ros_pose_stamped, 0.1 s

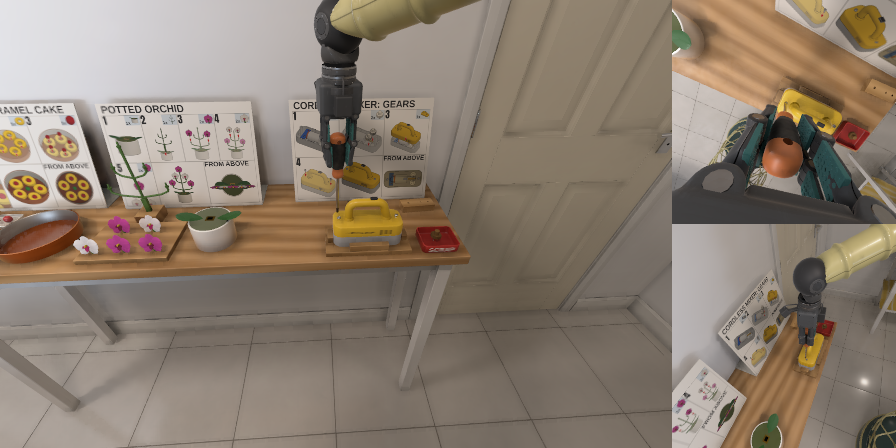R 718 101 252, 0 1 -100, 36 -93 -1, 30. Camera 135 14 516, 78 12 -61, 16 -99 0
pose: {position: {x: 0.7179, y: 0.1013, z: 0.2517}, orientation: {x: -0.984, y: -0.180, z: 0.000, w: 0.006}}
gripper: {position: 0.0304}

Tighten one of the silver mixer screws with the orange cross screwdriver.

pose: {position: {x: 0.7177, y: 0.0992, z: 0.2512}, orientation: {x: -0.904, y: -0.428, z: -0.003, w: 0.006}}
gripper: {position: 0.0213}
